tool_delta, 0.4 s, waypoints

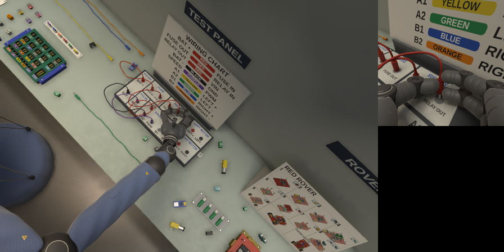R 135 1214 454, 22 42 88, 97 -3 -23, 3, tips 0 -14 159, 15 10 160, -15 13 160. Base. Camera 1277, 14 94 30, 99 -15 0

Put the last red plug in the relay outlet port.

R493501490500499499497t500505497i500496498m500496498 B500500500
